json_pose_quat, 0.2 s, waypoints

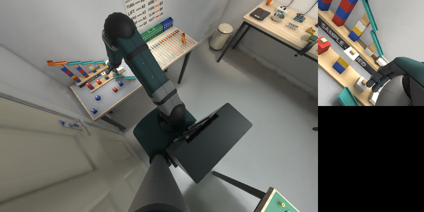R 661 59 866, 1 0 -100, 100 7 1, 45, tips 15 17 124, 21 77 125, 4 77 125. Base. Camera -17 138 1583, 28 -23 -93, -62 -78 0
{"arm": {"position": [0.661, 0.059, 0.866], "rotation": [0.004, 0.680, 0.733, 0.004], "gripper": 0.045, "thumb": [0.015, 0.017, 0.124], "index": [0.021, 0.077, 0.125], "middle": [0.004, 0.077, 0.125]}, "base": [0.000, 0.000, 0.000]}

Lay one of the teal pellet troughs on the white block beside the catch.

{"arm": {"position": [0.657, 0.059, 0.866], "rotation": [0.001, 0.681, 0.733, 0.002], "gripper": 0.046}}
